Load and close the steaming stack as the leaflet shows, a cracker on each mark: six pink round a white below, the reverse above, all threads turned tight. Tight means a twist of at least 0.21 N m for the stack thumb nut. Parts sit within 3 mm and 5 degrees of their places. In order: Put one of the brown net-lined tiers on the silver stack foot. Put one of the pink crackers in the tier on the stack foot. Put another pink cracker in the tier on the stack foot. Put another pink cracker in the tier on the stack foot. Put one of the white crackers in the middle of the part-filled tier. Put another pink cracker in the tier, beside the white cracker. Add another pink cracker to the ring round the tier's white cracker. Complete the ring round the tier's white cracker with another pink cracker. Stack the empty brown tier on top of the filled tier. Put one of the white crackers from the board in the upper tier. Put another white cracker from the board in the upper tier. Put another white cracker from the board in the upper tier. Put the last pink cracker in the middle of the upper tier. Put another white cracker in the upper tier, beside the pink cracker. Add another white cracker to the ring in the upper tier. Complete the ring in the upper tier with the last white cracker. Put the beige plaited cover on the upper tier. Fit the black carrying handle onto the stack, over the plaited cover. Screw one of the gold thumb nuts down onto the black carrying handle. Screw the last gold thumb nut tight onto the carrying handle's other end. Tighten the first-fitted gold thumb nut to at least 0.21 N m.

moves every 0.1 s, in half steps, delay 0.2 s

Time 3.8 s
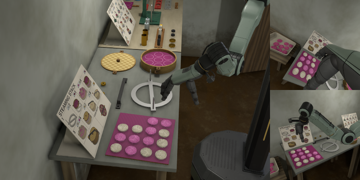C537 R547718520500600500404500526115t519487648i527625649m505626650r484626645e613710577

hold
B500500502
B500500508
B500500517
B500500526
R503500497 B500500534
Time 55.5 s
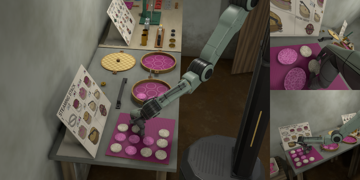C537 R502803564500600500461500592031t521522632i521590633m508553581r487549573e582729593

R511460540500484500500m500500497r500501497
R515462545500480500500
R514462550500478500500m500501498r500501498
R514460558500474500500
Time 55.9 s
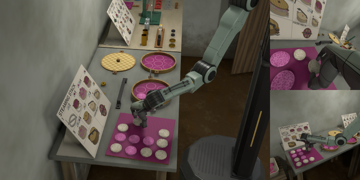C537 R504795571500600500451500587031t521522632i521590633m508553577r487550569e588736600

R518458564500472500500
R521458572500468500500
R522460580503464500500
R523466586503462500500
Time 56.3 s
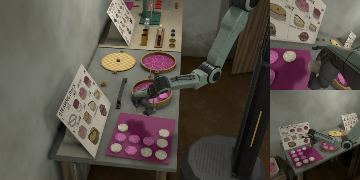C537 R508785584500600499435501576031t521522632i521590633m508554576r487551567e598745612

R525472590500460500500
R525482593500460500500
R525490596502458501500
R525500593502458501500
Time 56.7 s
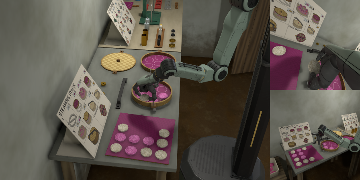C537 R513778603500600499415501553031t521522632i521590633m508554576r487551567e611751626

R525510590500460500500
R523518586500462500500
R524524581502464501500
R522540575502468501500
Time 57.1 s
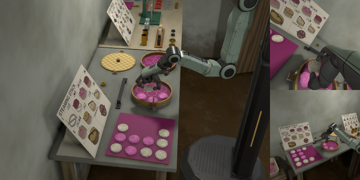C537 R519780625500600499402501520031t521522632i521590633m508554576r487551567e628754637

R520558568500470500500
R514564550500478500500
R507562526502490501500
R504544508
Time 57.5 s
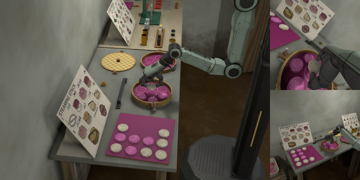C537 R524791639500600499400500498031t521522632i521590633m508554576r487551567e637755637

R502518501
hold
R500500500
hold
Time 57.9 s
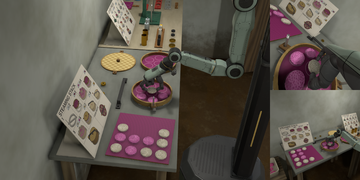C537 R524797641500600500400500497031t521522632i521590633m508554576r487551567e638754637

R498506499
R500518497
R501522498
R500518500t501506499i501495499r500501500
Rt500503500i500498500
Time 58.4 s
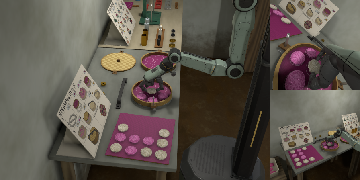C537 R524799640500600500400500497031t521522632i521590633m508554576r487551567e639754637

Rt499500500i500500501r500499500
R500496500t500499501i500500501r500499500
R500492500t499499502i500500502
R500492500t498499503i500501502
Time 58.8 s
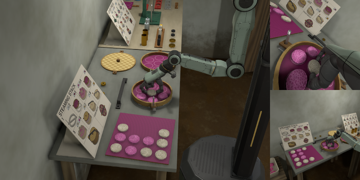C537 R524801640500600500400500497033t521521632i521592634m508554576r487551567e639754637

Rt497499504i499502504
Rt500499502m500499505r500499504
Rt501498502i499501502m500498508r500498507
Rt502499500i500500499m500498509r500497508
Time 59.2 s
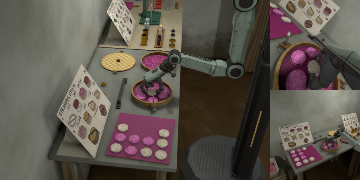C537 R524800640500600500400500497036t518519636i521594638m508554576r487551567e639754637

R500484500t500498504i499504505m500500506r500499506
R500460497
R494438479500504500500i499502503m500501503r500501503
R488426454500512500500t500498501
